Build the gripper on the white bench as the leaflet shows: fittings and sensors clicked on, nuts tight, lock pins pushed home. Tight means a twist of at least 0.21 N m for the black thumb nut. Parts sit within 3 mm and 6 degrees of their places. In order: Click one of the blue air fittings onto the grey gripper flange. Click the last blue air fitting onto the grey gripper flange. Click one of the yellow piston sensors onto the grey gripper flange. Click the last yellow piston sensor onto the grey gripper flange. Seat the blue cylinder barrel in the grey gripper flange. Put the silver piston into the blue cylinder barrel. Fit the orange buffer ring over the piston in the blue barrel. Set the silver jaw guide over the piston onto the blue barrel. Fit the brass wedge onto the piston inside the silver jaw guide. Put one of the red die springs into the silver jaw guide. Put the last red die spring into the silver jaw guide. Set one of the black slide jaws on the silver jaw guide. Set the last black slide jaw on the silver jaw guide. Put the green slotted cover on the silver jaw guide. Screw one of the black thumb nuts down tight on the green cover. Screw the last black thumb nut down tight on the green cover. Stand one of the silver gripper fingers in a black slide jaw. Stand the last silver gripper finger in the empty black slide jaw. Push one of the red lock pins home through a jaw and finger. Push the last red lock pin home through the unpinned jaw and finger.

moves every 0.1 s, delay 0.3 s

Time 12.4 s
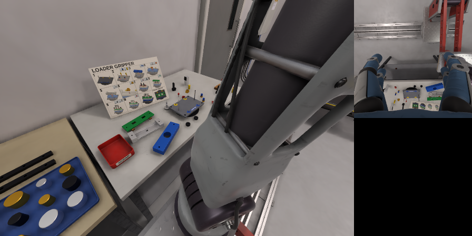C541 R621536306500600500432500427126t518426647i518574647m482574647r482426647e530472280

hold
R500497500
R501490499e501491498
R502482499e503482495
R502476499e503477494
R500475500e502478494
R500476500e502479493
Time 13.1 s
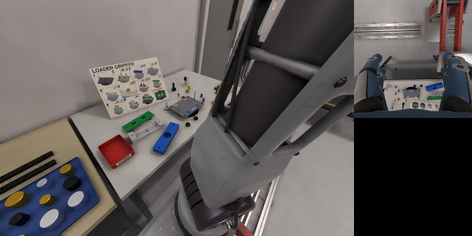C541 R620535307500600500432500427126t518426647i518574647m482574647r482426647e529473280

R499481501e502479493
R498489502e501482494
hold
hold
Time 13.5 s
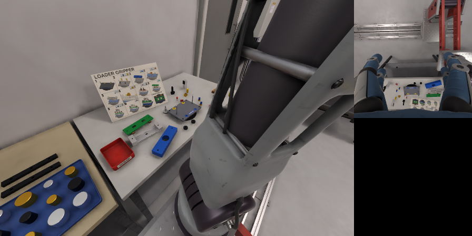C541 R618534309500600500432500427126t518426647i518574647m482574647r482426647e528473280

hold
hold
R500500500
B500498500
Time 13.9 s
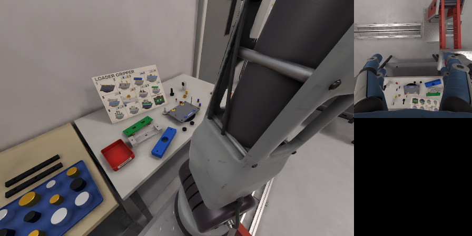C541 R616535311500600500432500427126t518426647i518574647m482574647r482426647e527471279

B500491500
B500482500
B500472500
B500464500
B500456499
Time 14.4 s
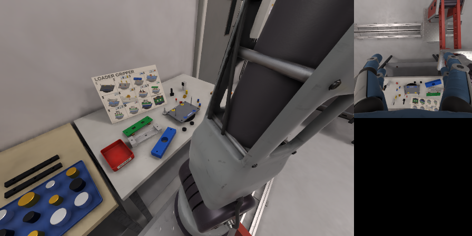C541 R616535311500600500432500427126t518426647i518574647m482574647r482426647e527471279

B500449499
B500443500
B500437500
B500433500
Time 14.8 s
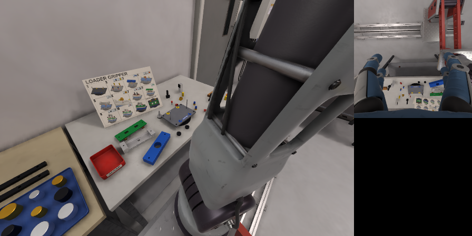C541 R616535311500600500432500427126t518426647i518574647m482574647r482426647e527471279

B500430499
B500428499
B500427499
B501428500
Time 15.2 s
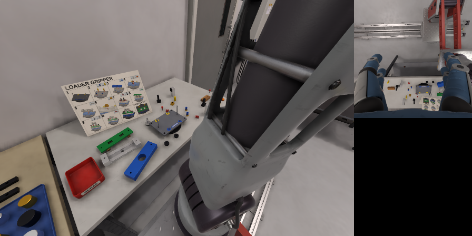C541 R616535311500600500432500427126t518426647i518574647m482574647r482426647e527471279

B501430500
B500432500
B500436499
B500441499
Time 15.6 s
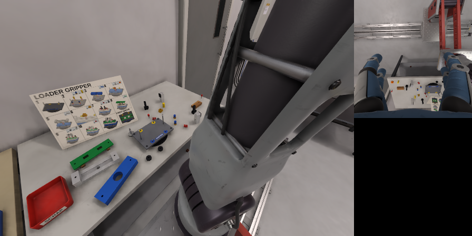C541 R616535311500600500432500427126t518426647i518574647m482574647r482426647e527471279

B500448500
B500455500
B500462500
B500470499
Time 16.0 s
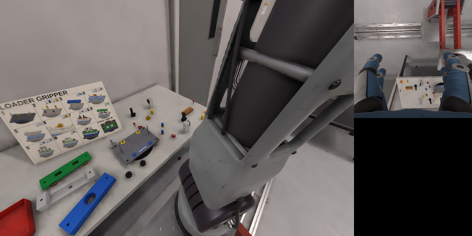C541 R616535311500600500432500427126t518426647i518574647m482574647r482426647e527471279

B500479500
B500489500
hold
hold
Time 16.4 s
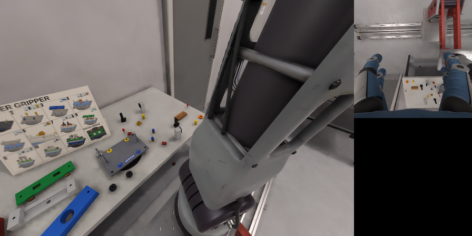C541 R616535311500600500432500427126t518426647i518574647m482574647r482426647e527471279

hold
hold
hold
R493492502500496500500t500503500i500497500m500497500r500503500
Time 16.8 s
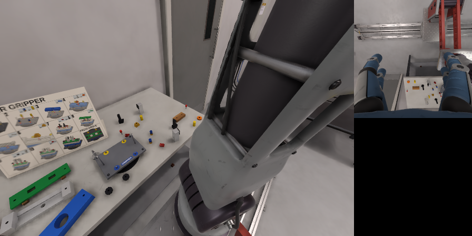C541 R616535311500600500432500427126t518426647i518574647m482574647r482426647e527471279

R484487505500491500500t500506500i500494500m500494500r500506500
R470498510500483500500t500509500i500491500m500491500r500509500
R460516514500476500500t500511500i500490500m500490500r500510500
R453526516500472500500t500509500i500489500m500489500r500511500
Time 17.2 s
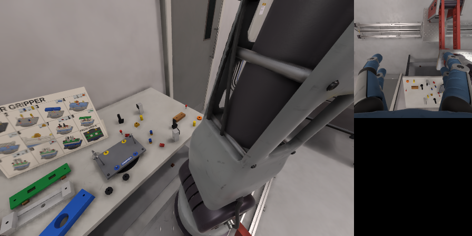C541 R614533311500600500435500424126t518428647i518572647m482572647r482428647e526471279

R453528516500472500500t500507500i500489500m500489500r500511500
R453527517500472500500t500505500i500489500m500489500r500511500
R453527516501472501500t500505500i500489500m500489500r500511500
R458524514501475501500t500506500i500489500m500489500r500511500
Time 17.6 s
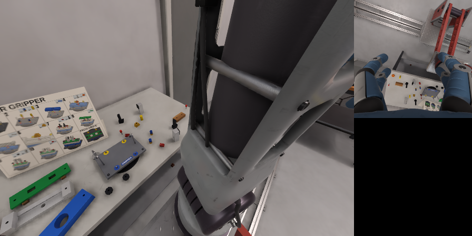C541 R598540317500600500464500407103t518440647i518559647m482559647r482440647e515471275

R474515509500485501500t500507500i500489500m500489500r500511500
Rt500508500i500489500m500489500r500511500
Rt500509500i500489500m500489500r500511500
R500499499501500500500t500509500i500488500m500488500r500512500
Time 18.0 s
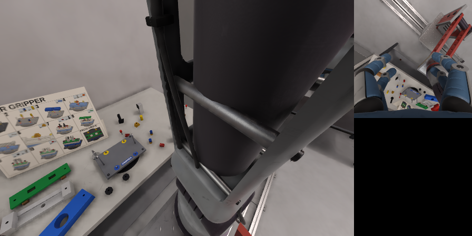C541 R579550323500600500501500400084t518447647i518547647m482547647r482453647e505472267

Rt500509500i500488500m500488500r500512500
R500500500t500509500i500488500m500488500r500512500
Rt500509500i500494500m500494500r500506500
Rt500510500i500494500m500494500r500506500
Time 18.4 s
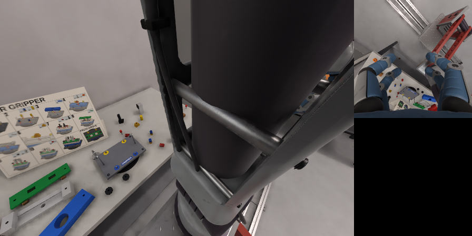C541 R578551323500600500503500400060t518457647i518534647m482534647r482466647e505472266

Rt500511500i500496500m500496500r500504500
Rt500511500
Rt500510497i500484495m500484495r500516495
Rt500501500i500499500m500499500r500501500
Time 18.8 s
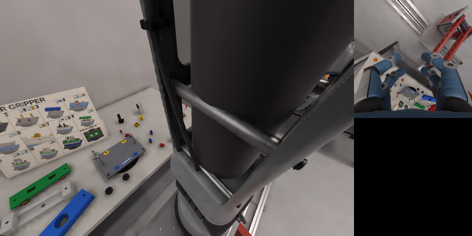C541 R578551323500600500503500400040t518469647i518525647m482525647r482475647e505472266

R498503506500496500500t500501500i500499500m500499500r500501500
R493508516500490500500i500507502m500507502r500493502
R488515529500482500500
R483521539500474500500
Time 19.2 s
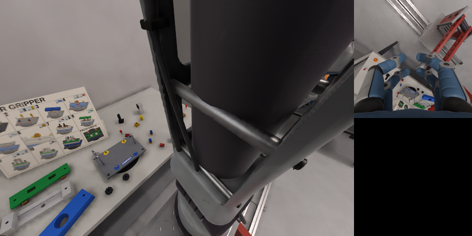C541 R578551323500600500503500400022t518478646i518516645m482516645r482484645e505472266

R480525545500470500500r500499500
R476527546500468500500
R472527543501467501500
R467528539501466501500
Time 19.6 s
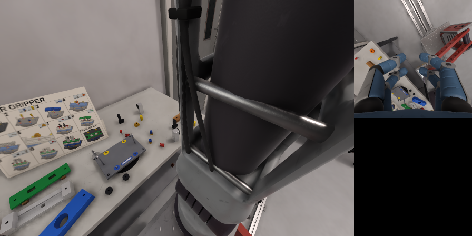C541 R573558336500600499532499405027t518478647i518521647m482521647r482479647e510472268

R461528533501467500500
R456529527501468500500
R453527519501469501500
R451527513501470501500
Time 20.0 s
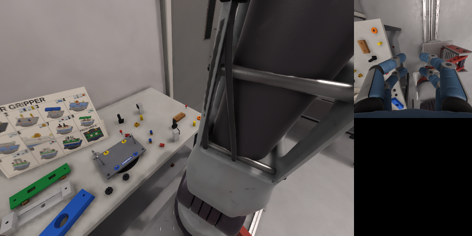C541 R560569353500600499572499431027t518478647i518522647m482521647r482479647e518471276

R449525507501472501500
R447525502501474501500
R446524498500476501500
R446523496500477501500
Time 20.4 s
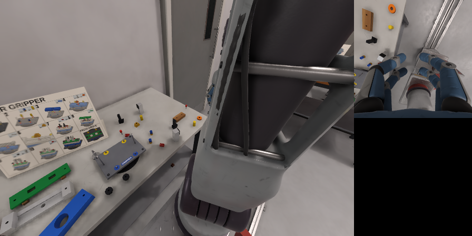C541 R540581361501600500595499468027t518478647i518522647m482522647r482479647e520471281

R446522495500477501500
R446522494501477501500
R446523494500477501500
R446522495500477501500
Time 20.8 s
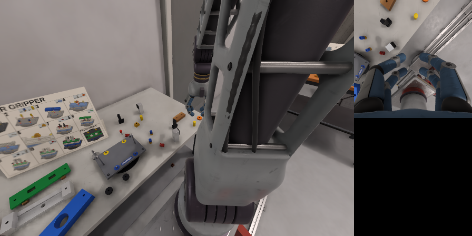C541 R518590360501600500600499503027t518478647i518522647m482522647r482479647e518471284

R446522495500477501500
R446522494500477501500
R446524495500478501500
R447525495500478501500
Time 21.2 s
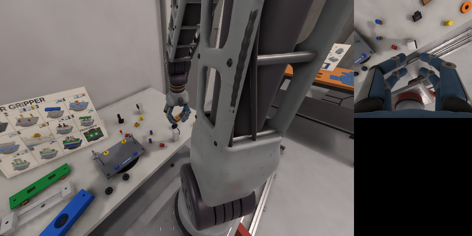C541 R496600358501600500594499535027t518478647i518522647m482522647r482479647e515472290

R454530496500480502500
R463537497500484502500
R475541498500490501500
R486539499500495501500
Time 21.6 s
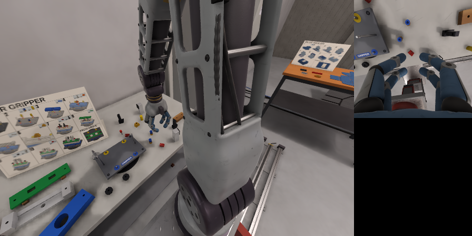C541 R474610355501600500578499563027t518478647i518522647m482522647r482479647e505475300

R495528500500498501500
R499514500
hold
hold
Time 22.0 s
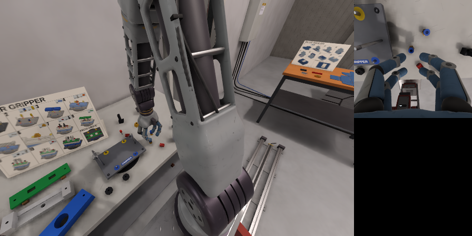C541 R465626354500600500569500573027t518478647i518522647m482522647r482479647e493481313

hold
hold
R499508498500499500500
R497516497500498500500
R498521497
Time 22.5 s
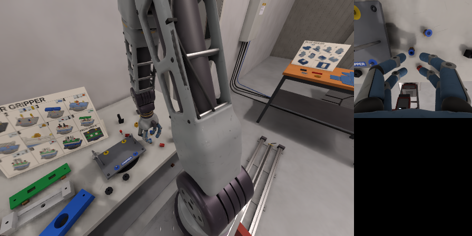C541 R464628354500600500568500573027t518478647i518522647m482522647r482479647e491483316

R500520499
R500516500
R500511500
hold
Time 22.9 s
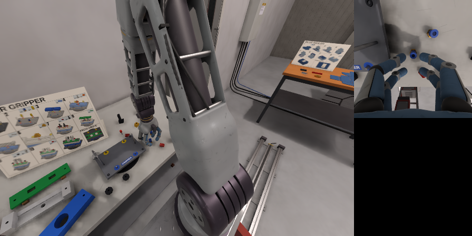C541 R464634353500600500567500574027t518478647i518522647m482522647r482479647e488485320

R500502500
hold
Rt500503500i500496500m500496500r500504500
Rt500505500i500495500m500495500r500505500
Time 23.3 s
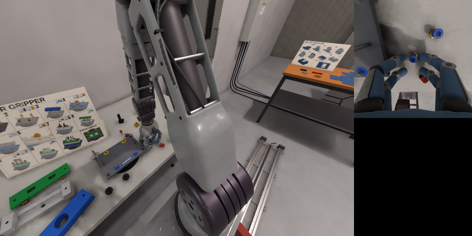C541 R464638353500600500567500574027t518478647i518522647m482522647r482479647e485488324

Rt500505500i500495500m500495500r500505500
Rt500505500i500495500m500495500r500505500
Rt500505500i500495500m500495500r500505500
Rt500505500i500495500m500495500r500505500
Rt500505500i500494500m500495500r500505500
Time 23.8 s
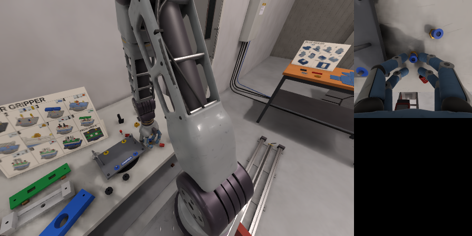C541 R464638353500600500567500574019t518482647i518518647m482518647r482483647e485488324

Rt500499500i500499500m500495500r500505500
Rt500499499i500500499m500494500r500505500
Rm500494500r500505500
Rt500502500i500497499m500497500
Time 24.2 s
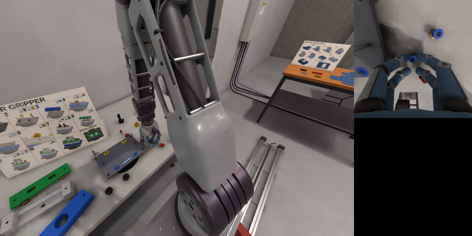C541 R464638353500600500567500574012t518486647i518514647m482512647r482488647e485488324

Rt500506498i500491497m500495497r500506497
Rt500510497i500485495m500489494r500511494
Rt500513494i500481492m500485491r500515491
Rt500512495r500514493
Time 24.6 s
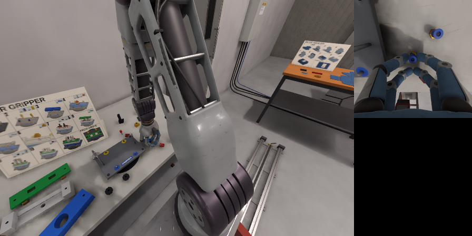C541 R464638353500600500567500574013t518485647i518515647m482507647r482493647e485488324

Rt500513495m500486493
Rt500512495
hold
hold
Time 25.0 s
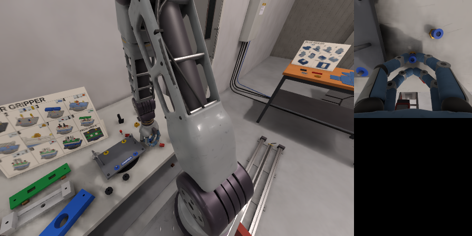C541 R464638353500600500567500574009t518487646i518512647m482505645r482495645e485488324

R498487497t500521490i500471484m500475485r500525485
R495475492t500531481i500457470m500462471r500538471
R488469479t500534477i500454464m500458465r500542465
R480473468i500453464
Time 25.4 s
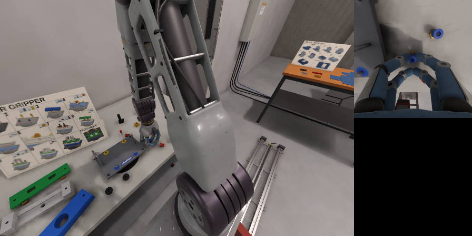C541 R464638353500600500567500574009t518487646i518512647m482505645r482495645e485488324

R476476459t500533478
R475483458
R480495466t500532479
R486506478499501501500
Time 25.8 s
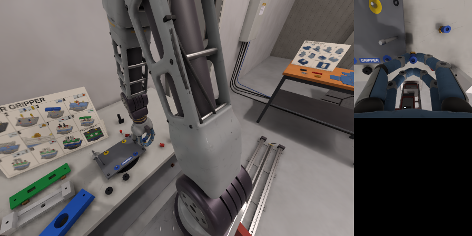C541 R458626343500600500567500574007t518489645i518512646m482505645r482496645e489481311

R493508489
R497504495
hold
hold
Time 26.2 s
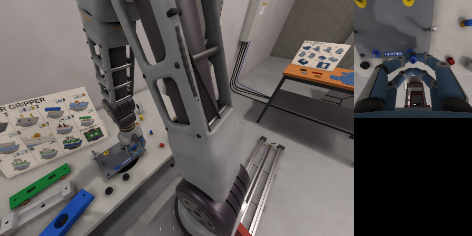C541 R450625331499600500568500574007t518489645i518512646m482505645r482496645e487479302

hold
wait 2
R500503499501500498500
R499506498503499496500
R499507499
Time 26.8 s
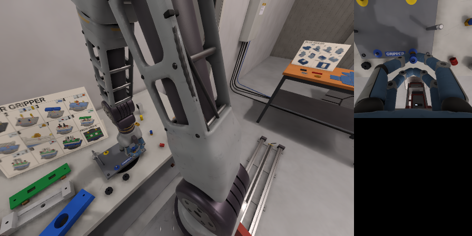C541 R450625330499600500568501574007t518489645i518512646m482505645r482496645e486479302

R499505500501500498500
R500506500
R500507500500500500500
R501508500
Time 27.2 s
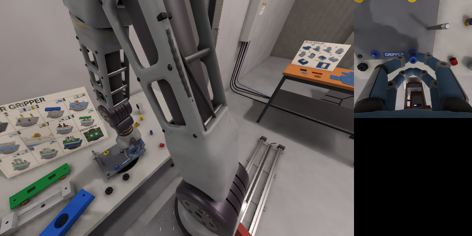C541 R450627330503600502567497574007t518489645i518512646m482505645r482496645e484480303

R500510500
R500510499
R500512499
hold
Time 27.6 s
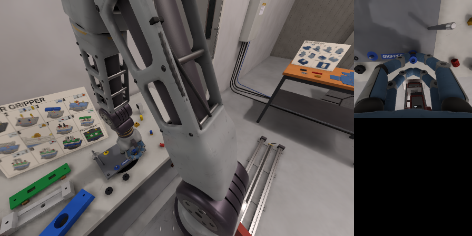C541 R450630330503600502567496574007t518489645i518512646m482505645r482496645e481482304

R500511500
hold
hold
hold
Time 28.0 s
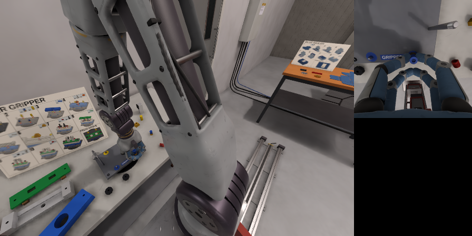C541 R450630330502600504567496574006t518490645i518512645m482505645r482496645e481482305

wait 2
R500507499
R500504499
R500500499
R500497500
R500497500
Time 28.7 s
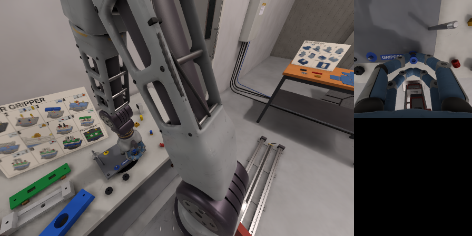C541 R450630330502600504567496574006t518490645i518512646m482505645r482496645e481482304

hold
hold
Rt500517492i500472486m500476486r500524486
Rt500501500i500499500m500499500r500501500
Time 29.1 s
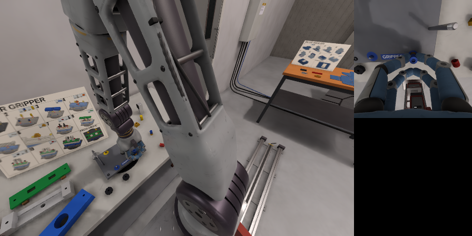C541 R450630330503600502567496574007t518489645i518512646m482505645r482496645e481482304

Rt500499500i500501500m500501500r500499500
hold
Rt500500499m500500499r500500499
Rt500500499i500500499m500500499r500500499
Rt500496499i500503499m500504499r500496499
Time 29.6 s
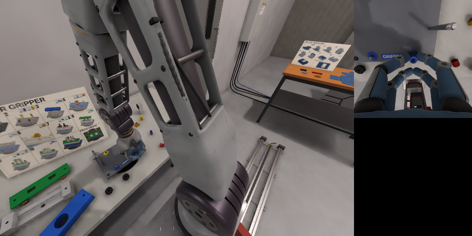C541 R450629330503600502567496574012t518487646i518515647m482507646r482493646e481482304

Rt500492500i500505499m500510500r500490500
Rt500492501m500510501r500489501
Rt500496501i500502500
R500493500t500500501m500504501
R500482500t500502501r500498501
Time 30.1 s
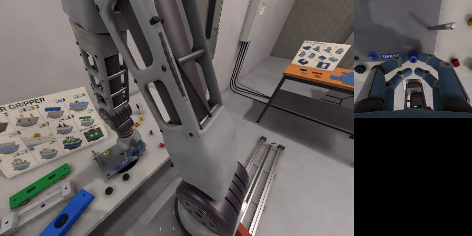C541 R450629330503600502567496574021t518482645i518518646m482512645r482488645e482481304

R503473507t500499501i500502501m500504501r500496501
R508471521i500502500
R513476535499500501500t500498500i500502500
R515486545
